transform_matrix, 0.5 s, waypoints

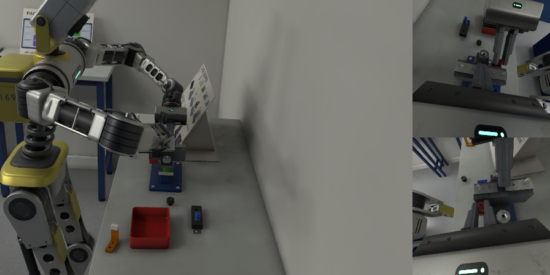R 350 14 120, -8 77 -63, 99 11 1, 14. L 399 60 140, -1 -78 -63, -100 2 -2, 0. Base. Camera 391 -1369 821, 8 90 -42, 100 -5 8
right matrix: -0.076 0.994 -0.082 0.350 0.629 0.112 0.770 0.014 0.774 0.007 -0.633 0.120; gripper: 0.014
left matrix: -0.026 -1.000 -0.006 0.399 -0.629 0.021 -0.777 0.060 0.777 -0.016 -0.629 0.140; gripper: 0.000
base: 0.000 0.000 0.000

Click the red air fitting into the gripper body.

right matrix: -0.070 0.994 -0.089 0.350 0.640 0.114 0.760 0.015 0.766 -0.004 -0.643 0.103; gripper: 0.000
left matrix: -0.014 -1.000 -0.015 0.399 -0.641 0.021 -0.767 0.059 0.767 -0.001 -0.641 0.128
